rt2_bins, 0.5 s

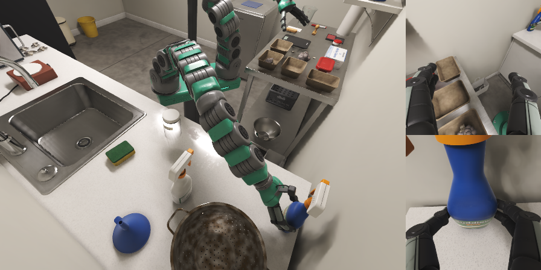R 972 -76 68, 68 44 -58, 55 -84 0, 72, tips 0 -46 145, 12 43 146, -12 43 146. L 234 474 293, 84 9 -53, 5 -99 -10, 126, tips 0 75 145, 12 -74 147, -12 -74 147. Camera 996 -427 659, -56 29 -78, 41 91 5

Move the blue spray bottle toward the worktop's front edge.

0 87 118 140 128 128 90 139 128 128 128 128 128 128 128 128 128 128 128 128 128 128 128 0 128 128 128 128 128 128 128 128 128
